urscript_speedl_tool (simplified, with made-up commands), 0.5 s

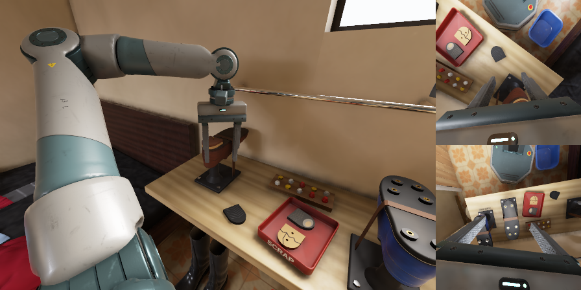R 360 40 209, 0 100 0, -59 0 81, 128. L 9 274 471, -1 100 -2, -99 -1 -11, 74. Base. Head 54 26. Camera 1210, 0 44 90, 100 0 0

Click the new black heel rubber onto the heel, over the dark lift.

right: speedl(in_tool([0.000, -0.001, 0.000, 0.00, 0.00, 0.00]), a=5)
right: rq_move(0)
left: speedl(in_tool([0.104, -0.055, 0.188, 0.02, -0.02, -0.51]), a=5)
left: rq_move(108)
set_base([0.000, 0.000, 0.000])
set_head([0.00, 0.00])
